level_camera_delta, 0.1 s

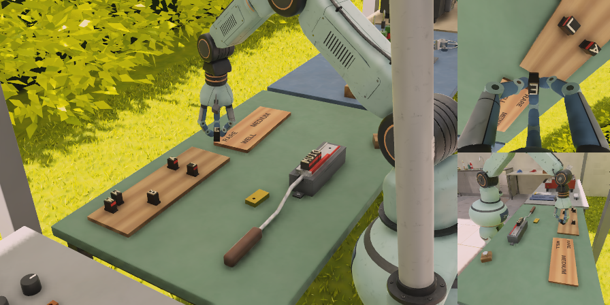R -68 646 1324, -6 100 7, -87 -8 49, 16, tips 0 -17 146, 14 9 146, -13 8 145. Base. Camera 745, -3 48 88, 100 5 0

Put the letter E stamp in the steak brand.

R532482493513524515485t500511494i486489491m512493493 B500500500
